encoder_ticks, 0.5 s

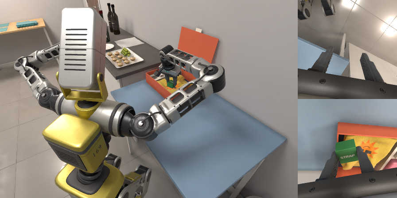R joints 121 41 -110 101 -82 83 -106, 487 -192 158, 26 -8 -96, 29 96 0, 39. L joints 121 69 -88 126 118 -108 41, 299 262 199, 0 0 -100, 36 93 0, 60. Torso joints 293. Base. Camera -292 -401 687, 70 33 -63, 39 -92 -4
3430,2515,798,3202,1116,2989,837,39,3426,2836,1046,3486,3396,823,2513,60,293,0,0,2048

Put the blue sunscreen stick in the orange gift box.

3430,2516,798,3202,1115,2988,838,34,3426,2836,1046,3485,3395,823,2512,60,293,24,3,2214
